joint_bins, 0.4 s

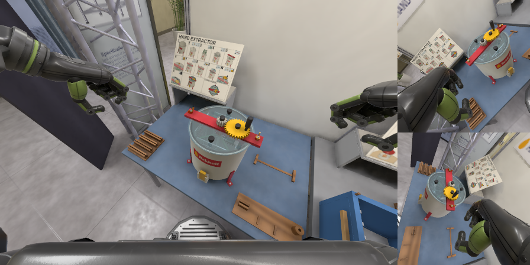R joints 112 94 -59 133 118 -93 18, 263 -304 1192, 0 0 -100, 87 49 0, 14, tips 17 26 106, 17 68 108, 6 43 74, -10 40 66, -22 39 59. L joints 100 72 -63 122 107 -82 11, 368 224 1175, 1 -1 -100, -70 71 -1, 14, tips 17 -26 106, 17 -67 108, 6 -44 74, -10 -40 66, -22 -39 60. Torso joints 434. Base. Camera 98 -1 1399, 64 0 -77, 0 -100 0

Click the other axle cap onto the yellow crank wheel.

128 128 128 128 128 128 128 39 128 128 128 128 128 128 128 128 128 128 128 128 128 128 128 127 155 140 106 148 107 86 38 128 128 128 128 128 128 128 128 128 128 128 128 128 128 128 128 128 128 128
